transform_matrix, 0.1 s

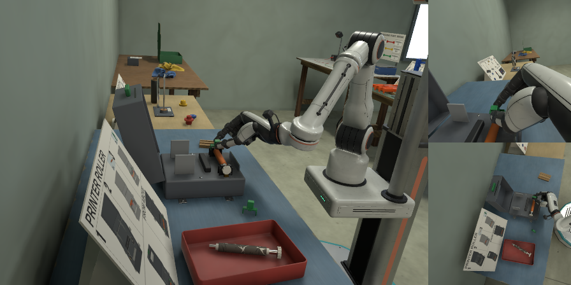R 605 145 120, 77 -19 -61, 1 -95 32, 0, tips 21 50 176, 24 77 178, 9 64 89, -14 61 79, -31 59 72. Camera 756 1184 527, -12 -92 -37, -99 10 7
matrix: 0.639 0.014 0.769 0.605 0.251 -0.949 -0.192 0.145 0.727 0.315 -0.610 0.120; gripper: 0.000; thumb: 0.021 0.050 0.176; index: 0.024 0.077 0.178; middle: 0.009 0.064 0.089; ring: -0.014 0.061 0.079; little: -0.031 0.059 0.072

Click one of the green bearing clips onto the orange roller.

matrix: 0.649 0.017 0.760 0.605 0.187 -0.973 -0.138 0.146 0.737 0.231 -0.635 0.119; thumb: 0.025 0.068 0.170; index: 0.027 0.059 0.171; ring: -0.014 0.061 0.080; little: -0.030 0.059 0.073
